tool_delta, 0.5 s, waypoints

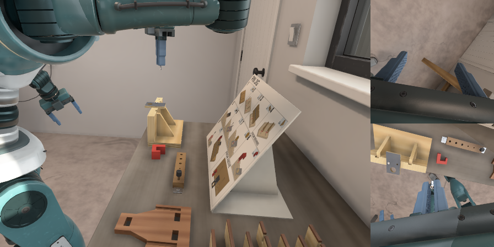R -71 94 745, 1 100 0, 40 0 -92, 8. L -495 379 974, 24 87 44, 80 -43 42, 88. Base. Camera 1240, 2 37 93, 100 -5 0

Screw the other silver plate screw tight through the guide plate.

R515408594500501427492 L500500500
